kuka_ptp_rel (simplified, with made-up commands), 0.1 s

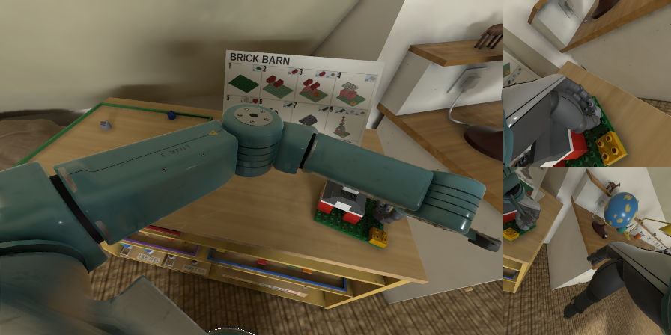R joints 19 82 27 138 77 -87 44, 455 -355 199, 0 0 -100, 100 0 0, 96, tips 15 -12 123, 21 106 124, 4 106 125. L joints 99 -8 -93 75 43 -87 93, 590 -111 35, 1 -1 -100, -99 -11 -1, 23, tips 16 -27 124, 24 -64 126, 6 -65 125. Torso joints 111. Base. Head 32 49. Camera 230 41 456, 56 35 -76, 53 -85 0

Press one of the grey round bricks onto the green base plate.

L: PTP_REL {A1 -0.12, A2 -0.01, A3 -0.07, A4 -0.02, A5 -0.10, A6 0.06, A7 0.06}
L: GRIP(8.4)
